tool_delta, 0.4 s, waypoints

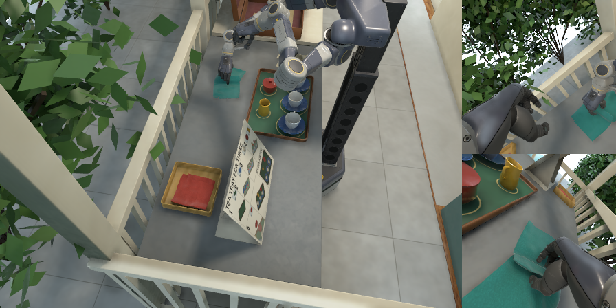R -15 1255 1389, 0 100 -1, -16 -1 -99, 18, tips 15 23 124, 15 69 125, 7 44 74, -10 40 66, -21 39 59. L 43 897 1230, -20 98 5, 95 20 -24, 22, tips 15 -21 124, 15 -72 126, 6 -44 74, -10 -40 66, -21 -39 59. Base. Camera 1270, 0 82 57, 100 0 0

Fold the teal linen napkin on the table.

R500501501500500500485t500510498i501491498m500500497r500500497l501500497 L500500500t501500500i500500500m500500499r500500500l500500500 B500500500
